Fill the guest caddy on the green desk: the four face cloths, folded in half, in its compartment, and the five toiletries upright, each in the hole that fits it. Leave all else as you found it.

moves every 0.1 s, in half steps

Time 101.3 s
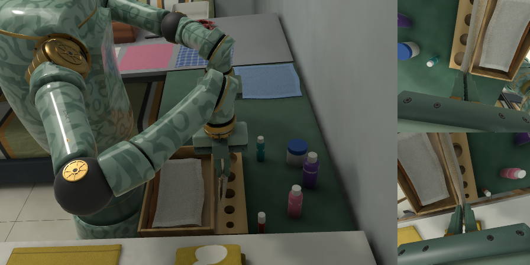C538 R501645398499600500600501495006e446596352 L505644448499600500400499506004e477602513

R498526500 L496526500
R498530500 L496530502
R494528500 L496526500
R492520501 L492520501
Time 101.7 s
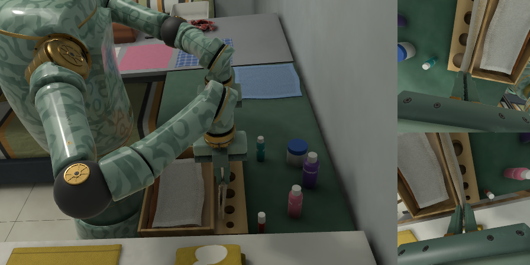C538 R501651398499600500600501494006e446598352 L505650448499600500400499505004e476605513

R484512501 L484514501
R474508502 L474510502
R466506503 L466506503
R464506501 L464506503
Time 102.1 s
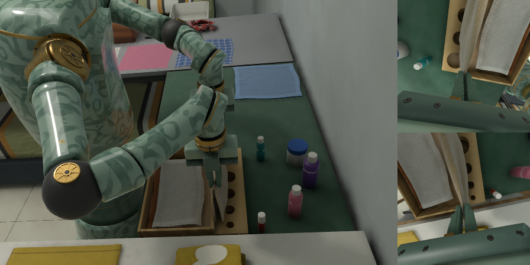C538 R495653399500600500600500494006e442596351 L499652448500600500400500505004e476608516

R466506501 L466506503
R468508503 L468508503
R470510502 L468510503
R468510503 L468510503
